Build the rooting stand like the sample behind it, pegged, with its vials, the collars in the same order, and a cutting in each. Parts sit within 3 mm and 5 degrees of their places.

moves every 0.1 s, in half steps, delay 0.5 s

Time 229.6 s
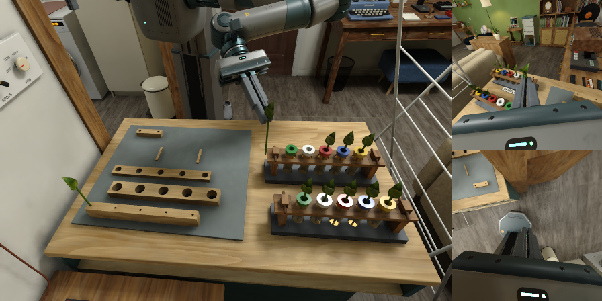C545 R367560485500600500410500543004e293503525 L523592363537547420409500458004e574554451

L528524510
L509514505
hold
L500498504
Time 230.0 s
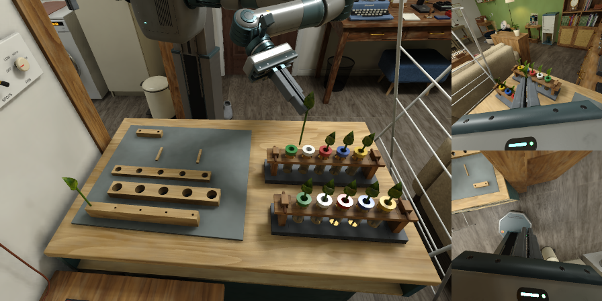C545 R367560485500600500410500543004e293503525 L546592369552547429419500441004e581559464

hold
hold
hold
hold
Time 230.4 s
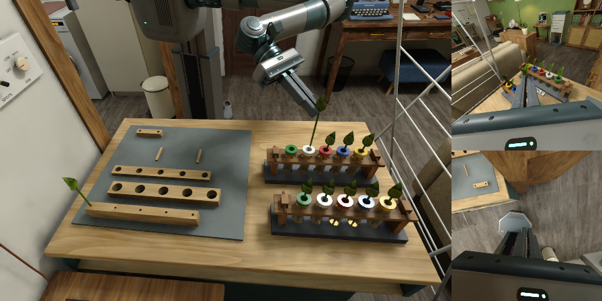C545 R367561485500600500410500543004e293503525 L551596371557546432423500436004e582560466

L496496501
hold
L497496503
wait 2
L499504503
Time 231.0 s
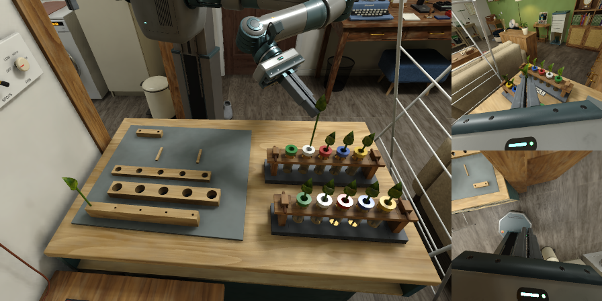C545 R367560485500600500410500543004e293503525 L552596371557546432423500436004e582560466

L496514501
L496524501
L496534501
L498548501
L499560503
